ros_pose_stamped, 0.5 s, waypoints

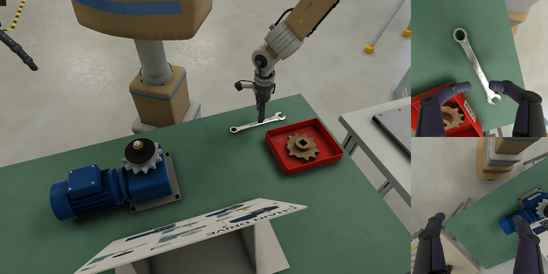R 362 -190 339, 0 0 -100, 0 100 0, 126, tips 0 -74 146, 0 74 147. L 98 436 52, 0 0 -100, -97 -25 0, 28, tips 0 23 130, 0 -22 130. Base. Camera 746 503 718, -58 -25 -77, -32 94 -6
right_pose: {position: {x: 0.3622, y: -0.1900, z: 0.3390}, orientation: {x: 0.000, y: -1.000, z: 0.000, w: 0.001}}
right_gripper: {position: 0.1261}
right_thumb: {thumb_x: 0.0000, thumb_y: -0.0744, thumb_z: 0.1461}
right_index: {index_x: 0.0000, index_y: 0.0737, index_z: 0.1467}
left_pose: {position: {x: 0.0977, y: 0.4364, z: 0.0516}, orientation: {x: 0.791, y: -0.612, z: -0.002, w: 0.001}}
left_gripper: {position: 0.0283}
left_thumb: {thumb_x: 0.0000, thumb_y: 0.0231, thumb_z: 0.1296}
left_index: {index_x: 0.0000, index_y: -0.0219, index_z: 0.1302}
base: {forward: 0.0000, left: 0.0000, turn_left: 0.000}

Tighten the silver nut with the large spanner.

right_pose: {position: {x: 0.3621, y: -0.1902, z: 0.3391}, orientation: {x: 0.000, y: -1.000, z: 0.000, w: 0.000}}
right_index: {index_x: 0.0000, index_y: 0.0736, index_z: 0.1468}
left_pose: {position: {x: 0.0913, y: 0.4408, z: 0.0469}, orientation: {x: 0.900, y: -0.435, z: -0.002, w: 0.000}}
left_gripper: {position: 0.0281}
base: {forward: -0.0001, left: -0.0002, turn_left: 0.001}
